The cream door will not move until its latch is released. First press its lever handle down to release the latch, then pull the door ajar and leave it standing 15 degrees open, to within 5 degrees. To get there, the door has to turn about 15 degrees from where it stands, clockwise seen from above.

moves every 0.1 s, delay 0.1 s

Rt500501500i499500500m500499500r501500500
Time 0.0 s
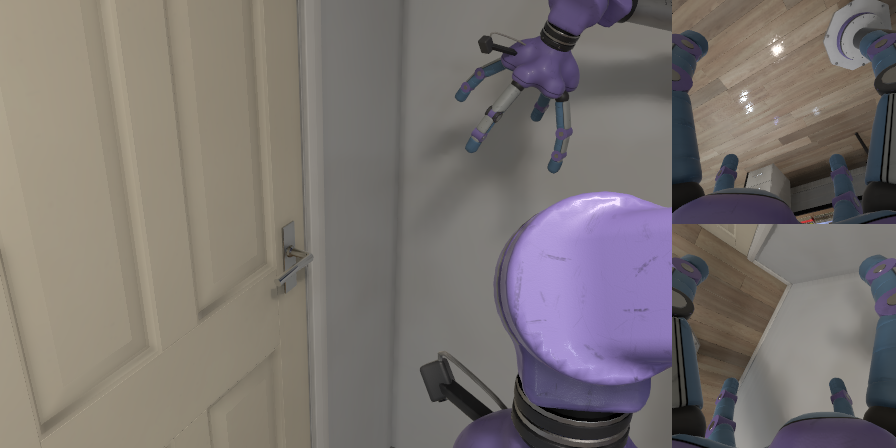C525 R579596559471591531569497573195t500390679i609500679m500609679r391500679 L532611324500600500525500597195t500610679i610500679m500390679r390500679

R496502501499500501500t500512500i488500500m500488500r512500500
R491505502498500503500
R481510504495499506500t500510499i489500499m500489499r511500499
R471515507493499510500t500506499i490500499m500490499r510500499
R463520509490500513500t500505500i489500500m500489500r511500500
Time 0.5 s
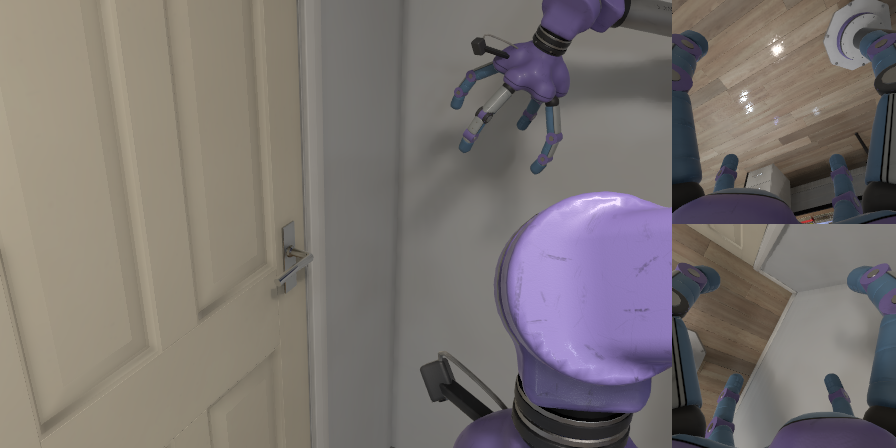C525 R571600561463590525568508573170t500404679i594500679m500594679r406500679 L532611324500600500525500597195t500610679i610500679m500390679r390500679

R457524510488500515500t500506500i488500500m500488500r512500500
R455526510487500516500t500507500i487500500m500487500r513500500
R457526509487500517500t500508500i488500500m500488500r512500500
R461525509487501518500t500508500i488500500m500488500r512500500
R464525508487502517500t500509500i488500500m500488500r512500500
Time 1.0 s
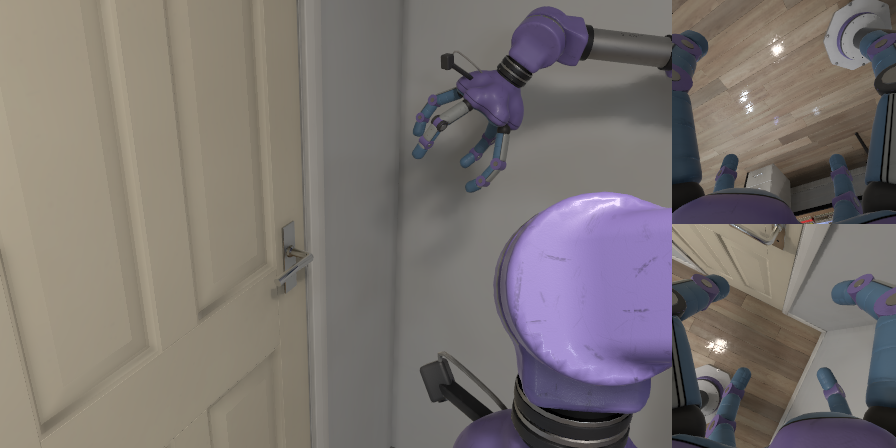C525 R549613565439579505562543566141t500415679i576500679m500576679r424500679 L532611324500600500525500597195t500610679i610500679m500390679r390500679

R467525507487503517500t500509500i488500500m500488500r512500500
R469525505486503517500t500510500i488500500m500488500r512500500
R472526504485504517500t500510500i488500500m500488500r512500500
R477526503484506517500t500512500i488500500m500488500r512500500
R481524501484507517500t500512500i495500500m500495500r505500500
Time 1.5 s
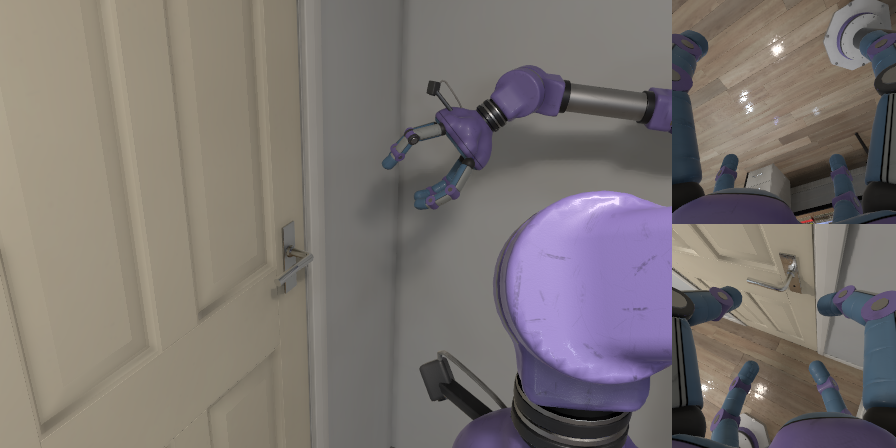C525 R532627567417554491546577543103t500433679i556500679m500556679r444500679 L532611324500600500525500597195t500610679i610500679m500390679r390500679

R485523500484508516500t500512500i495500500m500495500r505500500
R489523498484509515500t500512500i496500500m500496500r504500500
R493521496484510514500t500502500i495500499m500495499r505500499
R496519494484510513500t500510497i480500495m500480495r520500495
R498518492483510512500t500502500i498500500m500498500r502500500
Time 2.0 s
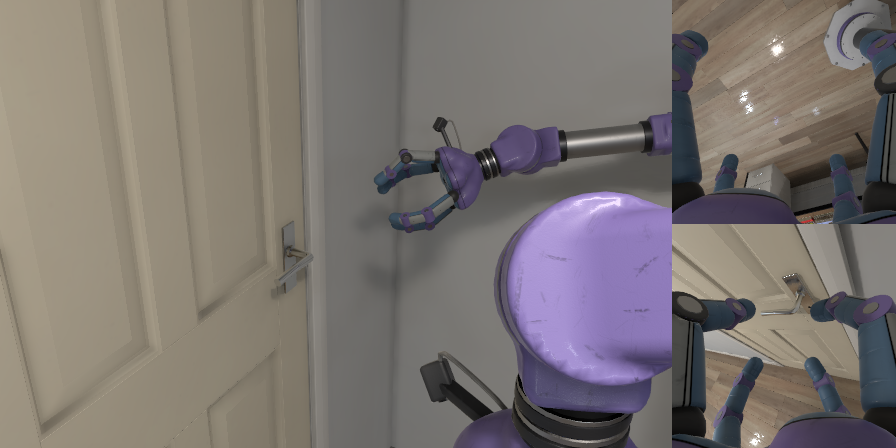C525 R527637566405531493530594514084t500445678i548500678m500548678r452500678 L532611324500600500525500597195t500610679i610500679m500390679r390500679

R499517491483511511500t500512498i488500497m500488497r512500497
R500516489483512510500t500499502i509500503m500510503r490500503
R500513488483511509500m500508502
R499510489485510508500
R497509490487508506500
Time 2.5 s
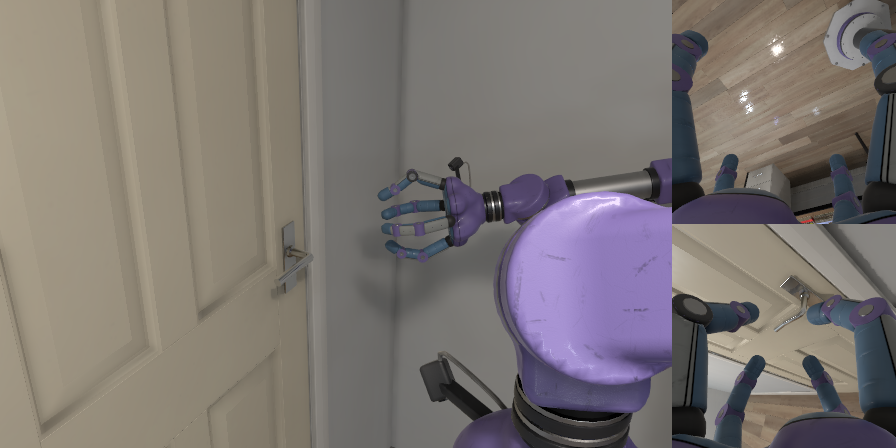C525 R527644560401512508510597477083t500448679i550500679m500551679r449500679 L532611324500600500525500597195t500610679i610500679m500390679r390500679

R496509490487508504500i502500500m500501500r499500500
R493509487484510504500
R490510483481512505500
R487511482481511505500
R483510482482510503500
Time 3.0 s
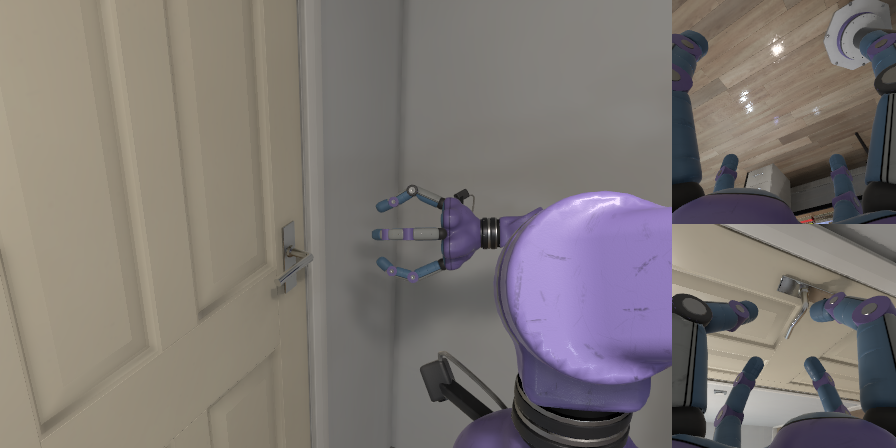C525 R522649553403509523495585448084t500448679i552500679m500552679r448500679 L532611324500600500525500597195t500610679i610500679m500390679r390500679

R479509482483509501500
R475508480485509500500
R473507481487508498500
R473506481488506497500
R478504485491504497500
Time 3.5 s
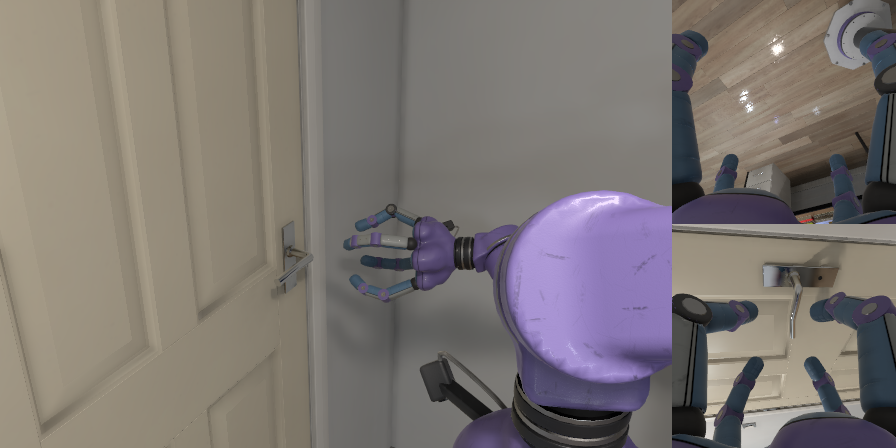C525 R508653544407518532488569429084t500448679i552500679m500552679r448500679 L532611324500600499525501597195t500610679i610500679m500390679r390500679

R484502489494503498500
R491501494497502498500
hold
R500500500
hold
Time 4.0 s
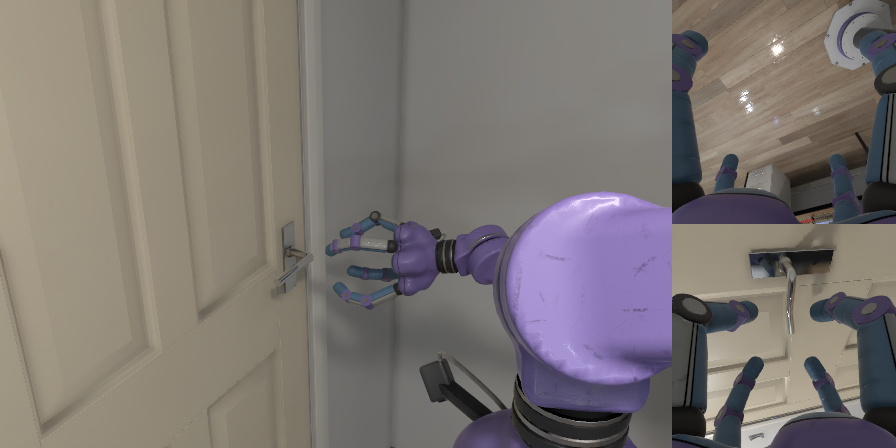C525 R505654541408521534488567426084t500448679i552500679m500552679r448500679 L532611324500600500525500597195t500610679i610500679m500390679r390500679

Rt500504500i496500500m500496500r504500500
R493503501t500513500i487500500m500488500r513500500
R483506503t500513500m500488500
R472509505t500513500i487500500m500488500r513500500
R465511507t500513500i487500500m500487500r513500500
R463512507t500513500i487500500m500487500r513500500
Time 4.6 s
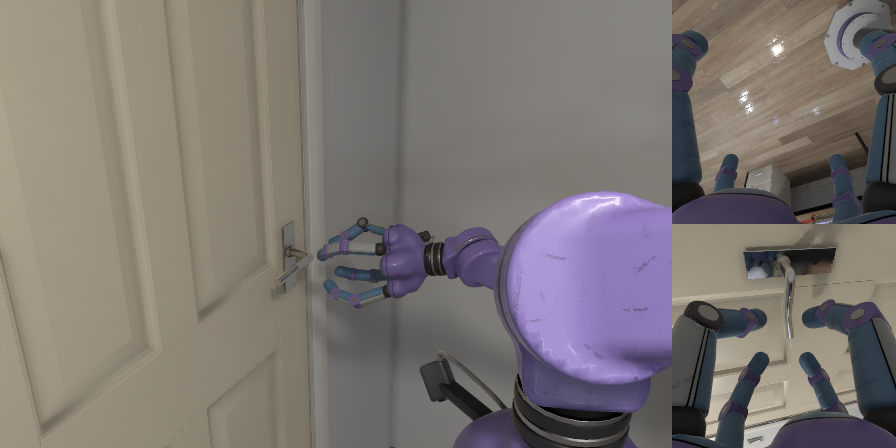C525 R496657543408521534488567426055t500463679i538500679m500538679r462500679 L532611324500600500525500597195t500610679i610500679m500390679r390500679

R464511507500500501500t500513499i486500499m500487499r514500499
R469509507i487500499m500487499r513500499
R474508507t500506499i494500499m500494499r506500499
R481505506t500504500i495500500m500495500r505500500
R487503505t500507496i490500495m498490495r510500495
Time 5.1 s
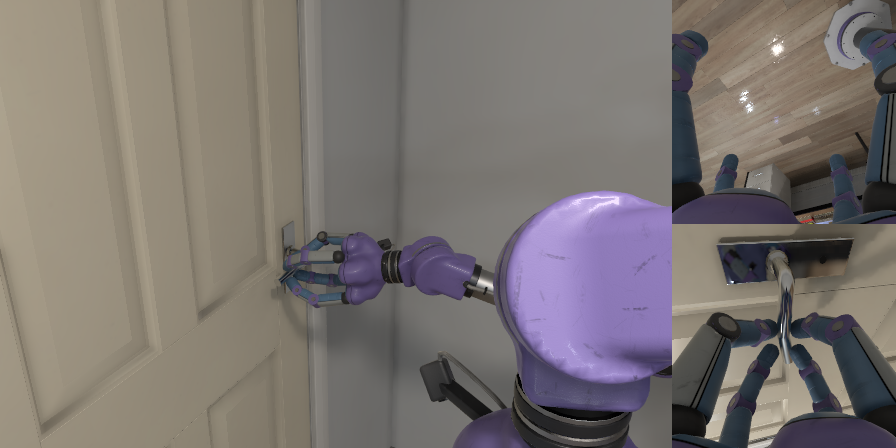C525 R479662547408520533488567426024t500479679i521500679m502523679r479500679 L532611324500600500525500597195t500610679i610500679m500390679r390500679

R492501503t500514491i477500486m498477486r523500486
R495500502t500519488i471500481m499471481r529500481
R497500501t500514492i479500487m499476485r523501485
R499500501i483500489m499479487
Rt500511494i485500490m499481488r517500489
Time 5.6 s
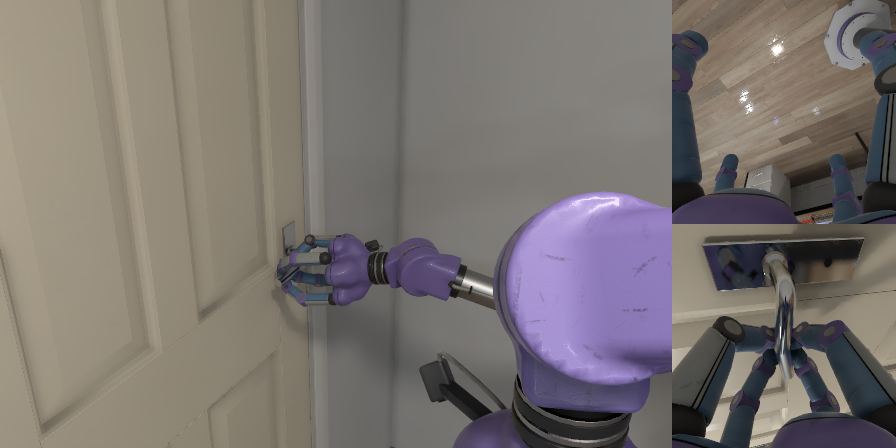C525 R476663549408520534488567426004t500488674i508500672m501512674r491500673 L532611324500600500525500597195t500610679i610500679m500390679r390500679

Rt500492504i509500505m499506503r493500504
Rt500499501i499500501m499497499r502500500
Rt500494503i508500504m499505503r494500503
Rt500502499i497500499m500495498r503500498
R499502500502499499500t500507496i491500494m500489493r510500494
R499504500505499498500t500507496i490500494m500489494r510500494
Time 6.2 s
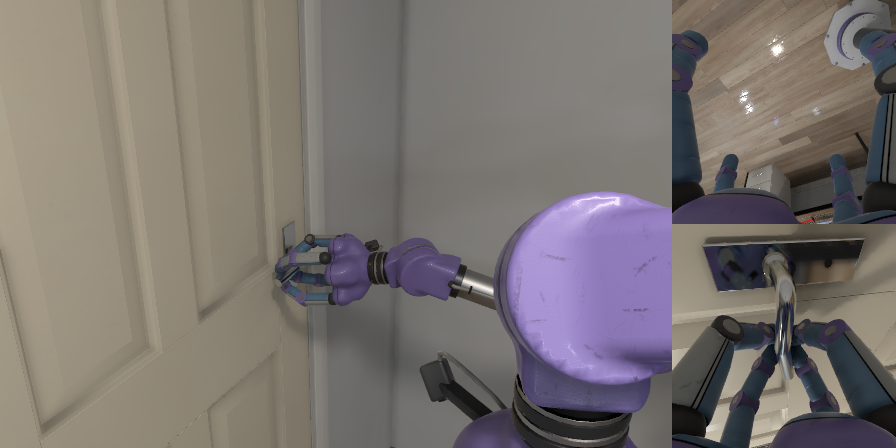C525 R476663549408520533489568427007t500486675i510499674m500513675r490500674 L532611324500600500525500597195t500610679i610500679m500390679r390500679

R500508500509498496500t500504499i495501497m500494497r505500498
R501512501513497495500t500497502i504501503m500504502r496501503
R502514502515497495500t500495504i509501505m500507505r491501505
R502513503516496494500m500506504r491501504
R502511502512497495500r493502503
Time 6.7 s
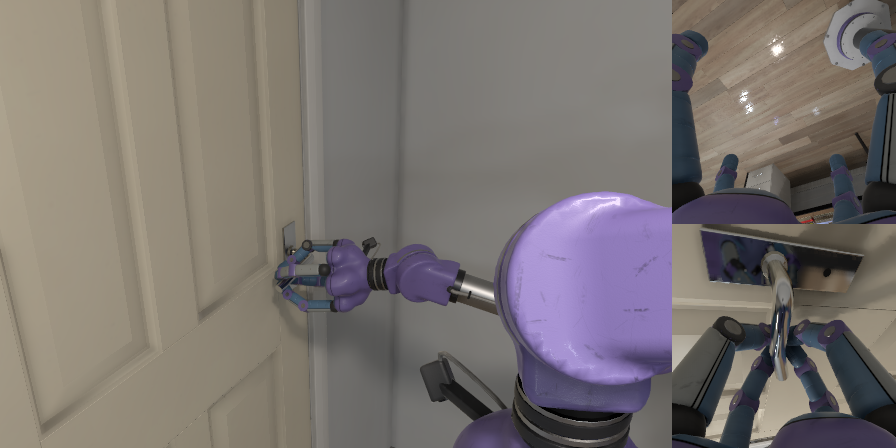C525 R476668550408521533499583445016t500482679i516500678m500517678r482498679 L532611324500600500525500597195t500610679i610500679m500390679r390500679

R502506501506499498500
Rr499504500
hold
R500500500t500501499r501505499
Rr502504499
Rt500501499r503504499
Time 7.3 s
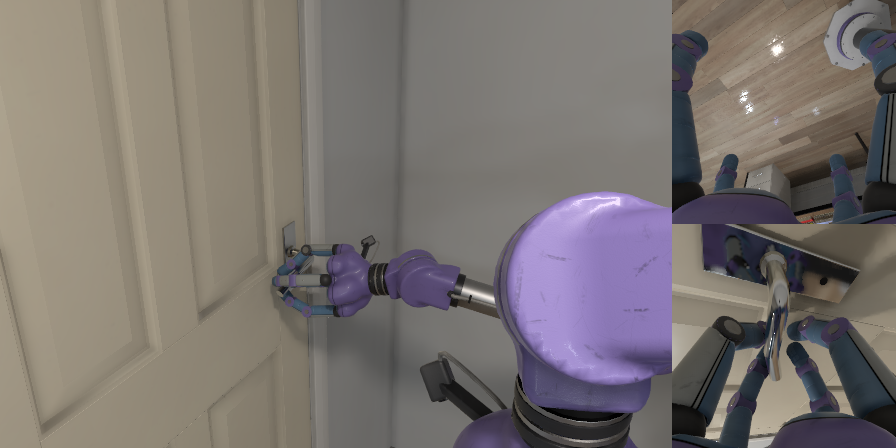C525 R476670550408521534501586449018t500481679i518500679m500518679r478499680 L532611324500600500525500597195t500610679i610500679m500390679r390500679

Rr503504499
Rr503504499
R501502500502499499500r504504499
R502507501508498497500
R503511503512497496500r504503498
R504512504515497495500
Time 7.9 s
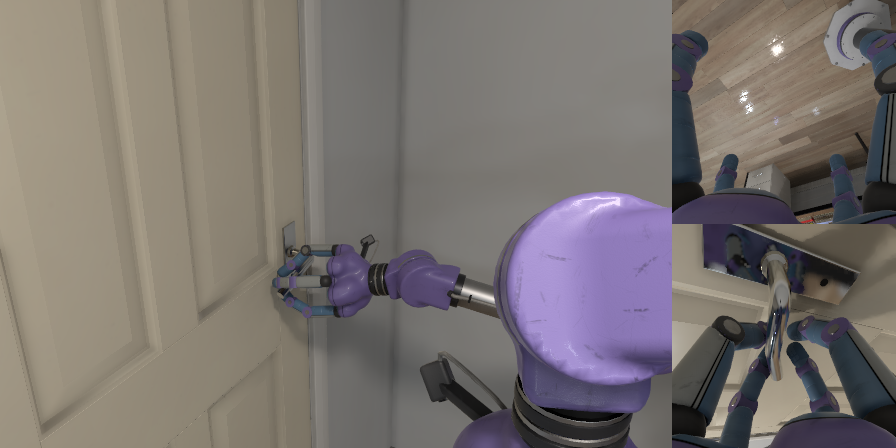C525 R476672551408521533505591458017t500481679i518500679m500518679r480500680 L532611324500600500525500597195t500610679i610500679m500390679r390500679

R505511505514497495500r504503498
R505509505511497496500
R505507503507498497500r505504498
R506504499
R509501495r505503497
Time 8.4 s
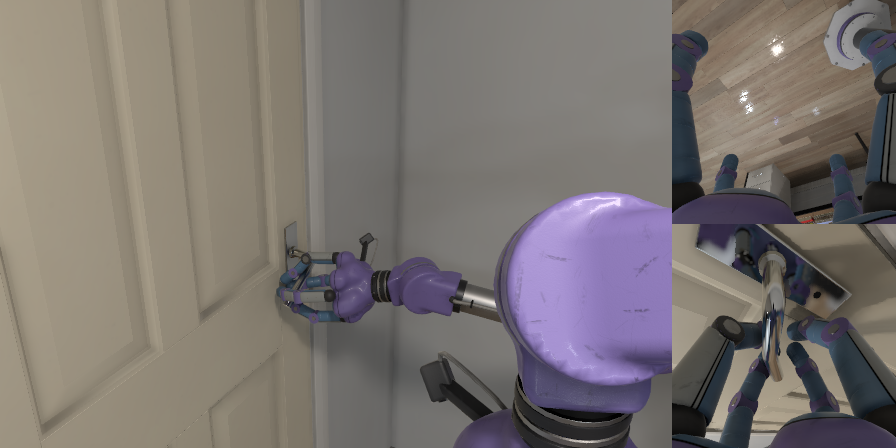C525 R478675552408521534512596474017t500481679i518500679m500518679r481500679 L532611324500600500525500597195t500610679i610500679m500390679r390500679

R514501491
R519500487
R522499483498500501500
R523497480494501503500
R522494477489502504500
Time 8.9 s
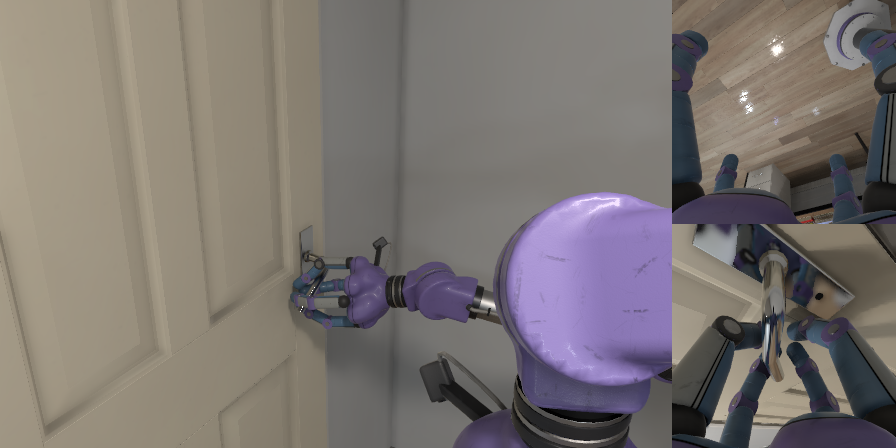C525 R487675545408521534511595471017t500481679i518500679m500518679r482501678 L532611324500600500525500597195t500610679i610500679m500390679r390500679

R519491476485503505500
R517490477485503506500r503501499
R516491479486503505500r503500499
R515491480487503505500
R514491482488502505500r501500500
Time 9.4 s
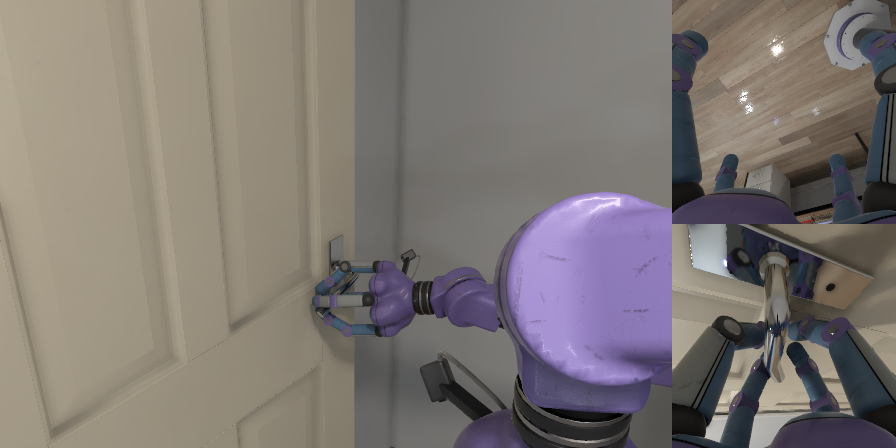C525 R497669532408521534499584446017t500481679i518500679m500518679r483501678 L532611324500600500525500597195t500610679i610500679m500390679r390500679

R513492484489502504500r501500500
R512493485489502504500
R510493486490502504500r500499500
R509494489492502503500
R508494490493501503500r499500500
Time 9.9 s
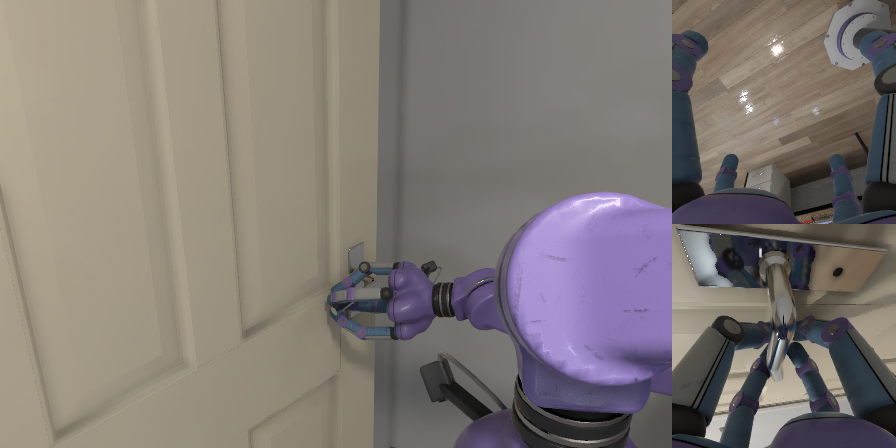C525 R503666525408521534491573432017t500481679i518500679m500518679r483500678 L532611324500600500525500597195t500610679i610500679m500390679r390500679

R508495491493501502500
R506496492494501502500r499500500
R505496493495501502500r499500501
R504497495496501501500
R503498497497501501500
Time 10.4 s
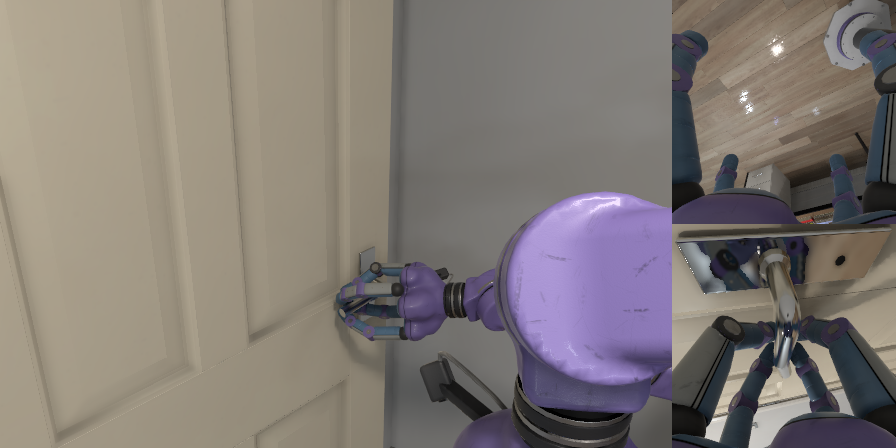C525 R507663520408521534487564425017t500481679i518500679m500518679r482500679 L532611324500600500525500597195t500610679i610500679m500390679r390500679

R502499498
R501499498
hold
hold
hold
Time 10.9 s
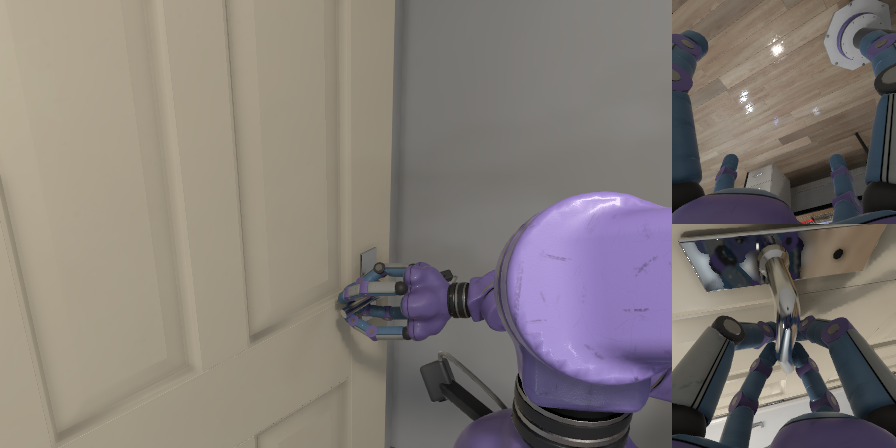C525 R507663519408521534486563423017t500481679i518500679m500518679r481500679 L532611324500600500525500597195t500610679i610500679m500390679r390500679

R501500500t500490500i510500500m500511500r490500500
R501500500499500500500t500478500i522500500m500526499r478500500
R502499499t500471500i530500500m500533499r470500500
R502499499m500523500
R503500499t500489500
R505499498
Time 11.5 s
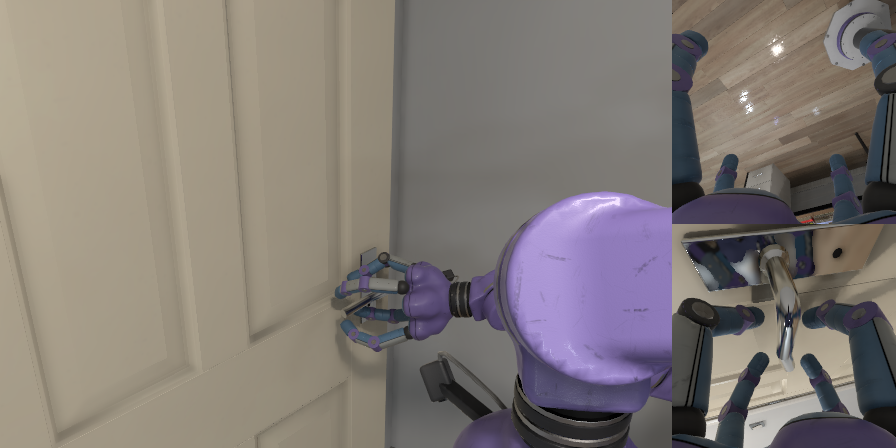C525 R508663519408521534486562423077t500452679i547500679m500549678r453500679 L532611324500600500525500597195t500610679i610500679m500390679r390500679

R511498496
R518497494
R526494491
R532492489
R533492488
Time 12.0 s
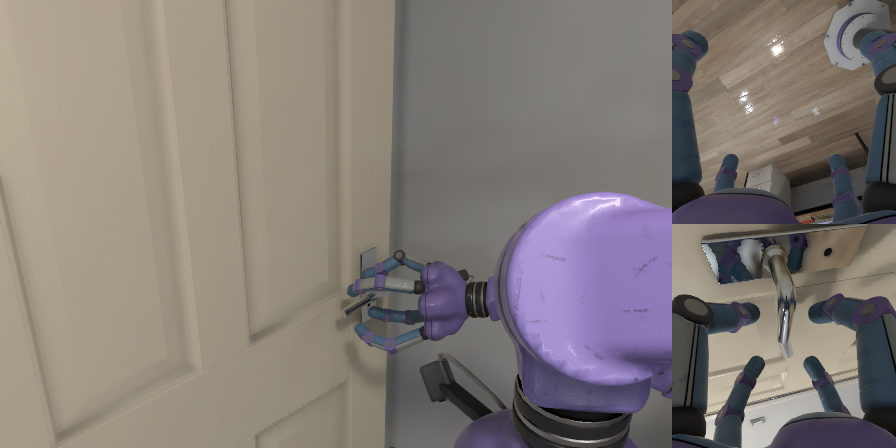C525 R518660516408521534486562423080t500451679i550500679m500550678r450500679 L532611324500600500525500597195t500610679i610500679m500390679r390500679

R530493489
R522495492
R515497495
R507499498
hold
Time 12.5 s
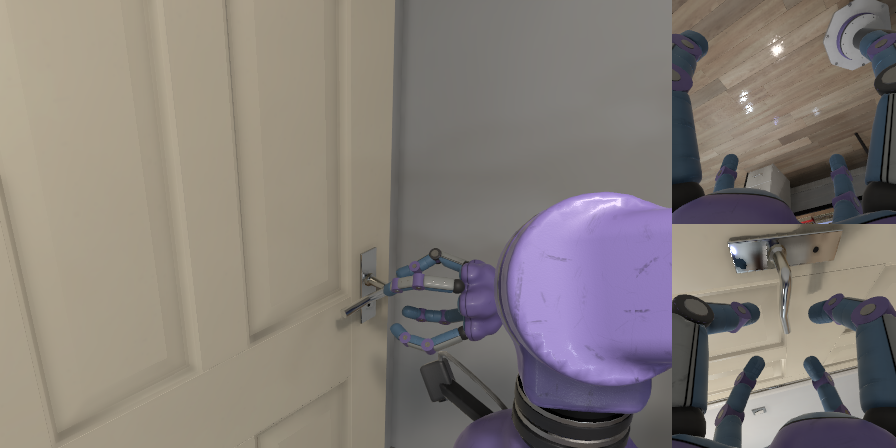C525 R530658511408521534486562423080t500451679i550500679m500550678r450500679 L532611324500600500525500597195t500610679i610500679m500390679r390500679

hold
hold
hold
hold
hold
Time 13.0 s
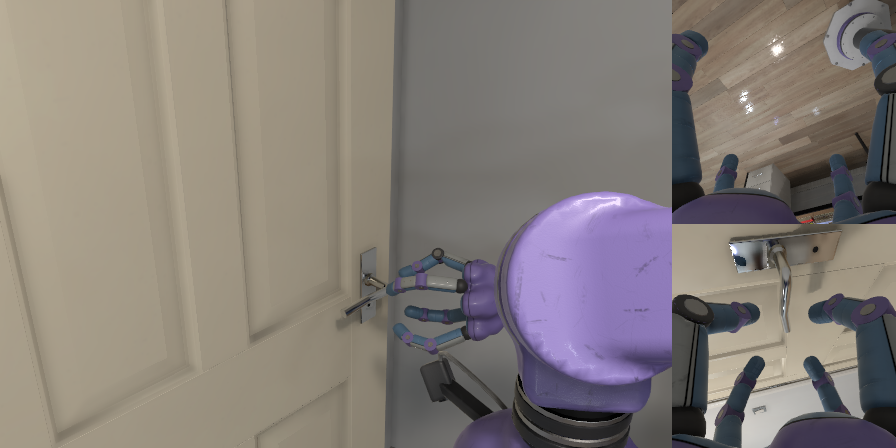C525 R530658511408521534486562423080t500451679i550500679m500550678r450500679 L532611324500600500525500597195t500610679i610500679m500390679r390500679

hold
hold
hold
